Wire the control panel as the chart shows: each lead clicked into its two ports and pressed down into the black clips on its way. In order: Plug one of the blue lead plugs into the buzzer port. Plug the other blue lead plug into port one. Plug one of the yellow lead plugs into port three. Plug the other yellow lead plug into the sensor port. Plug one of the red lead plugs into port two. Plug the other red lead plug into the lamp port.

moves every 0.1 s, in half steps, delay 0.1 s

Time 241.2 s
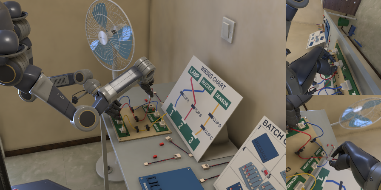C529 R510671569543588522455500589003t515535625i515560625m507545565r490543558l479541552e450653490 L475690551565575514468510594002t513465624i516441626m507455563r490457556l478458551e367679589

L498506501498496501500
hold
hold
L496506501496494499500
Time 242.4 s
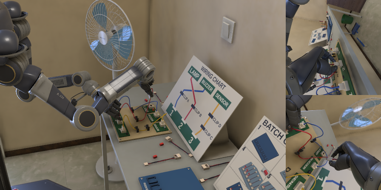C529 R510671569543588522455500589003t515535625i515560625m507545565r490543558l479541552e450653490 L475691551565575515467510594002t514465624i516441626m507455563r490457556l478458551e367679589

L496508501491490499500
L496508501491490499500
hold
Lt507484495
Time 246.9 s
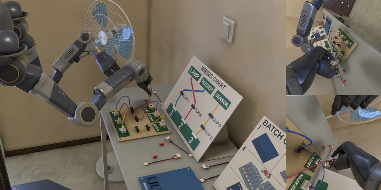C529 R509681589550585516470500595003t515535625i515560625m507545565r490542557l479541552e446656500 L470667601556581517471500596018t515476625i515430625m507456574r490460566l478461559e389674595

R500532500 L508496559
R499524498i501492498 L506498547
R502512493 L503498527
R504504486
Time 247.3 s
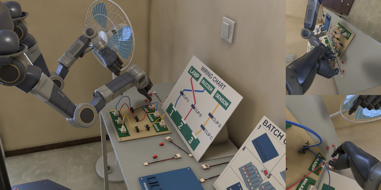C529 R509688589550585516470500595003t515535625i515561626m507545565r490542557l479541552e445658500 L472666614556581517471500596018t515476625i515430625m507456574r490460566l478461559e393672599

R505498483
R503498484
R504500486 L497500499
R504500486
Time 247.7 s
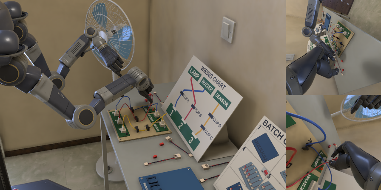C529 R510688586550585516470500595003t515535625i515561626m507545565r490542557l479541552e445658498 L472666614555581517471500596018t515476625i515430625m507456574r490460566l478461559e393672599

hold
hold
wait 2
R499498498
hold
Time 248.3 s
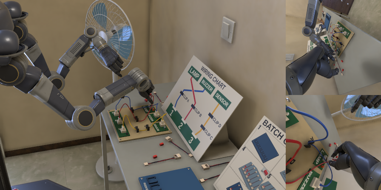C529 R511688584550585516470500595003t515535625i515561626m507545565r490542557l479541552e445658498 L472666614555581517471500596018t515476625i515430625m507456574r490460566l478461559e393672599

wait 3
R499500498
R501502496
R501504491
R500502489
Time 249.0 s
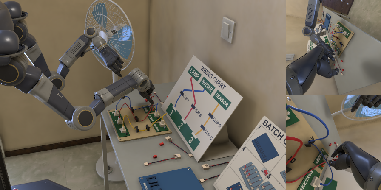C529 R512689583550585516470500595003t515535625i515561626m507545565r490542557l479541552e445658497 L472666614555581517471500596018t515476625i515430625m507456574r490460566l478461559e393672599

R500500489
R499500492
hold
R499498498
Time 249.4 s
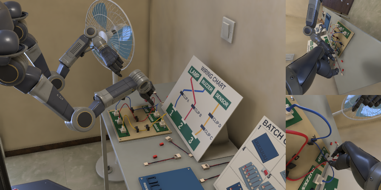C529 R512689582550585516470500595003t515535625i515561626m507545565r490542557l479541552e444659496 L472666614555581517471500596018t515476625i515430625m507456574r490460566l478461559e393672599

R497496503
R496496508
R495496510
R495496510
R496496506
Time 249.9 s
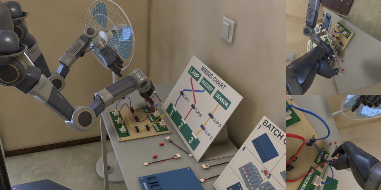C529 R511688584550585516470500595003t515535625i515561626m507545565r490542557l479541552e445658497 L472666614555581517471500596018t515476625i515430625m507456574r490460566l478461559e393672599

hold
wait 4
R499500498
hold
hold
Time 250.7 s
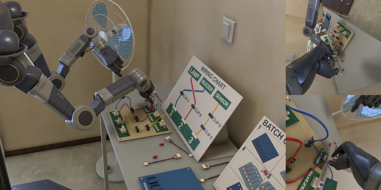C529 R511688584550585516470500595003t515535625i515561626m507545565r490542557l479541552e445658498 L472666614555581517471500596018t515476625i515430625m507456574r490460566l478461559e393672599

hold
R497498499502502499500
R497500499503502501500
R499502496503502501500
R499502498
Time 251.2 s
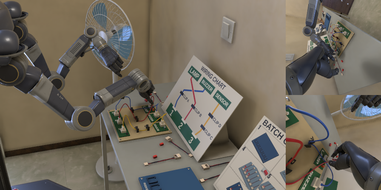C529 R511689584550585516471499596003t515535625i515561626m507545565r490542557l479541552e444659497 L472666614555581517471500596018t515476625i515430625m507456574r490460566l478461559e393672599

R497502499
R497502499
R497502499
hold
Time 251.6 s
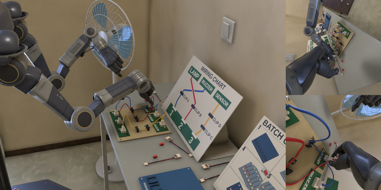C529 R511689584550585517471498596003t515535625i515561626m507545565r490542557l479541552e444659497 L472666614555581517471500596018t515476625i515430625m507456574r490460566l478461559e393672599

hold
hold
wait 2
R498498501502500499500
hold
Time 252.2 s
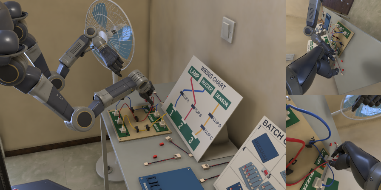C529 R511689584550585517471498596003t514535625i515561626m507545565r490542557l479541552e444659497 L472666614555581517471500596018t515476625i515430625m507456574r490460566l478461559e393672599

hold
R497500499
hold
hold
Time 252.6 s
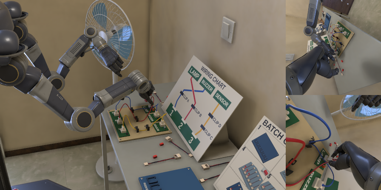C529 R511689584550585517471498596003t514535625i515561626m507545565r490542557l479541552e443660497 L472666614555581517471500596018t515476625i515430625m507456574r490460566l478461559e393672599

hold
Rt502509497r500500501
hold
hold
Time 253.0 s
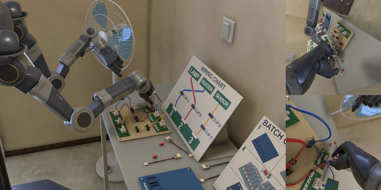C529 R511689584550585517471498596003t514535625i515561626m507545565r490542558l479541552e443660497 L472666614555581517471500596018t515476625i515430625m507456574r490460566l478461559e393672599

R498498501501500502500
R498498501503500501500
hold
hold
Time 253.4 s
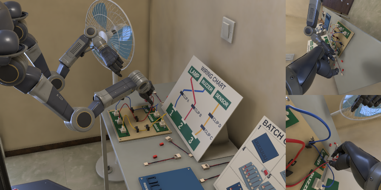C529 R511689584550585518471497596002t515535625i515561626m507545565r490542558l479541552e443660497 L472666614555581517471500596018t515476625i515430625m507456574r490460566l478461559e393672599

R497500499
hold
hold
hold
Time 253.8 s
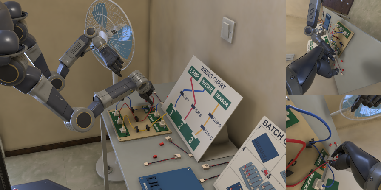C529 R511689584550585518471497596002t515535625i515561626m507545565r490542558l479541552e443660497 L472666614555581517471500596018t515476625i515430625m507456574r490460566l478461559e393672599

hold
R499502498505502502500
R499504498508506504500
R499506496511510502500
R499506496514512504500t502510497i502489497r500500499
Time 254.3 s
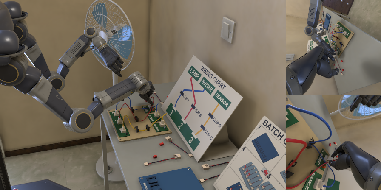C529 R511690584549585520474492596002t514536624i515561626m507545565r490542558l479541552e441661496 L472666614555581517471500596018t515476625i515430625m507456574r490460566l478461559e393672599

R501508496514512504500t502512497i502488496m500500499r500500498l500501499
R501508496511510502500t503513496i502486495r500501498
R499508498501500502500t503514496i502485495m500500498
R498506501491488499500t504516495i503484494
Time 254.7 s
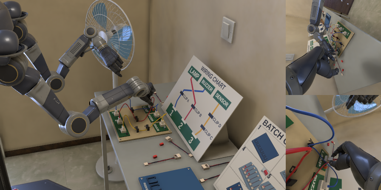C529 R511690584549583524481483597002t513536624i515561626m507545564r490543557l478542551e439663495 L471666614555581517471500596018t515476625i515430625m507456574r490460566l478461559e393672599

R499506503486482496500
R498506501487484498500
R497506499496496501500t504516495i502485495
R497506499505508502500
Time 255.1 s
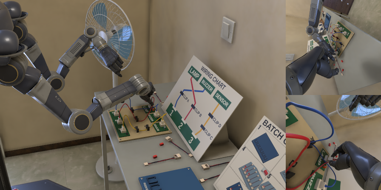C529 R512690584549584523471491595002t514536625i516560625m507545563r490543556l478542551e442661496 L472666614555581517471500596018t515476625i515430625m507456574r490460566l478461559e393672599

R497506497507510502500
R497506499503504501500
hold
hold
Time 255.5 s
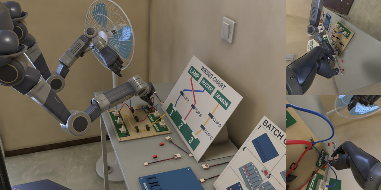C529 R511690584549584523476487596002t514536625i515561626m507545563r490543556l478542551e440662496 L471666614555581517471500596018t515476625i515430625m507456574r490460566l478461559e393672599

hold
R497508499503504501500
R497508497505510502500
R499510496505510502500
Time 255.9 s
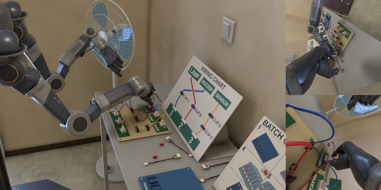C529 R511690584549584524480485597002t514536624i515561626m507545563r490543556l478542551e439663495 L471666614555581517471500596018t515476625i515430625m507456574r490460566l478461559e393672599

hold
R497510499496494499500
R498510501489486498500e522482501
R499508503484480497500t506515495
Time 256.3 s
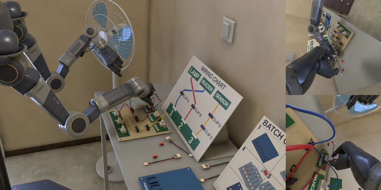C529 R512690584550584523476487596001t514536624i515561626m507545563r490543556l478542551e440662495 L471666614556581517471500596018t515476625i515430625m507456574r490460566l478461559e393672599

R498508501484482497500
R497510499496496501500
R497510497508510504500
R497508497508510504500
